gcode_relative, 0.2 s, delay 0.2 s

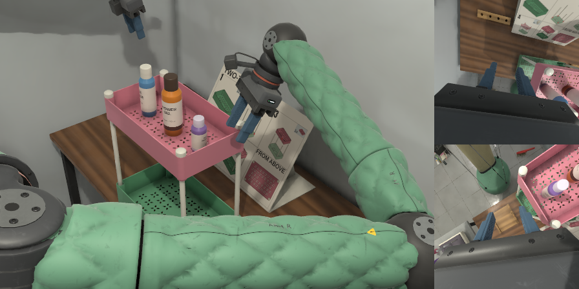R 634 -28 1179, -43 17 -89, 35 94 0, 51. L 732 524 1173, 22 -1 -98, -5 -100 0, 40. Base. Camera -27 -769 1879, 51 62 -60, 78 -63 0

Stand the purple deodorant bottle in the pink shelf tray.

T1 G91 G1 X0.2 Y-6.0 Z0.3
